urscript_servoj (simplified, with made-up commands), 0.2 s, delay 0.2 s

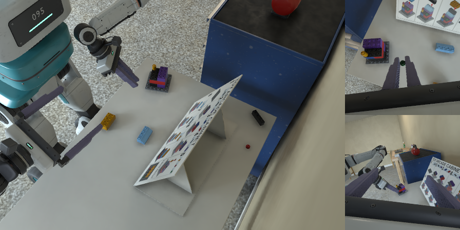R joints 32 49 -2 97 -49 81 -32, 456 -199 1126, 11 99 -7, 92 -13 -37, 128. L joints 94 23 -108 134 -123 102 137, 389 130 872, 52 24 -82, 42 -91 1, 15. Torso joints 323. Base. Camera 893 -520 1824, -26 51 -82, 86 50 4
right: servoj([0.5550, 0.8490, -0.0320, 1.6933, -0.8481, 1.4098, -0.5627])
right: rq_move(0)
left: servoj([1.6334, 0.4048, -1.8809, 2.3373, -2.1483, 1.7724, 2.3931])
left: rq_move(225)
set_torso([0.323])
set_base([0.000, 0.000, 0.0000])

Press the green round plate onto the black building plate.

right: servoj([0.5617, 0.8493, -0.0348, 1.6926, -0.8483, 1.4094, -0.5586])
left: servoj([1.6909, 0.5204, -1.9428, 2.2996, -2.0608, 1.7721, 2.5240])
left: rq_move(255)
set_torso([0.322])
